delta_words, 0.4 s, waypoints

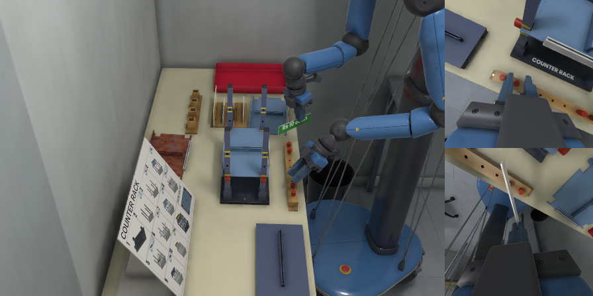R 283 1079 1514, 20 98 9, -60 5 80, 1. L 239 1156 1276, -63 76 -14, -22 0 98, 25. Base. Camera 1246, 0 63 78, 100 0 0

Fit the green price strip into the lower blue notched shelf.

R left 50 near 54 tipaway 1 ccw 25 tipleft 1 close 1 B500500500
